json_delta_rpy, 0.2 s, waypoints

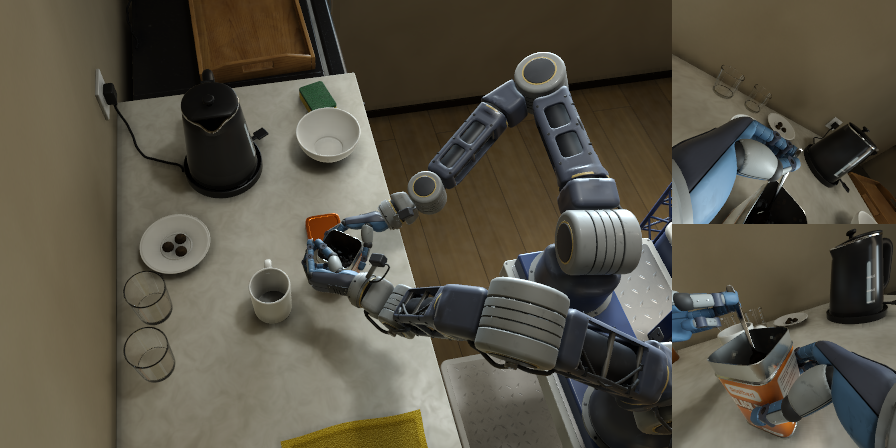R 627 -282 54, 53 71 -46, 80 -60 -1, 71, tips 13 0 105, 18 85 106, 3 81 105, -10 79 102. L 688 -255 159, 12 -99 -9, -97 -13 20, 0, tips 12 -34 104, 19 -44 106, 4 -42 105, -8 -36 47. Camera 769 359 1178, -11 -54 -84, -98 18 1

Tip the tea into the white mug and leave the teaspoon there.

{"right": {"position": {"x": 0.0, "y": 0.5, "z": -0.1}, "grip": 0.69, "thumb": {"thumb_x": 0.6, "thumb_y": 18.1, "thumb_z": 0.0}, "index": {"index_x": 0.0, "index_y": -7.5, "index_z": 1.5}, "middle": {"middle_x": 0.0, "middle_y": -5.3, "middle_z": 0.0}, "ring": {"ring_x": 0.0, "ring_y": -1.0, "ring_z": 0.2}}, "left": {"position": {"x": -0.6, "y": 0.1, "z": -15.1}, "rotation": {"roll": -0.3, "pitch": 3.0, "yaw": 0.0}, "thumb": {"thumb_x": 1.8, "thumb_y": -14.8, "thumb_z": -5.9}, "index": {"index_x": -1.6, "index_y": 8.9, "index_z": -3.3}, "middle": {"middle_x": 0.3, "middle_y": 5.2, "middle_z": -2.9}, "ring": {"ring_x": 0.0, "ring_y": 0.4, "ring_z": 0.3}}}
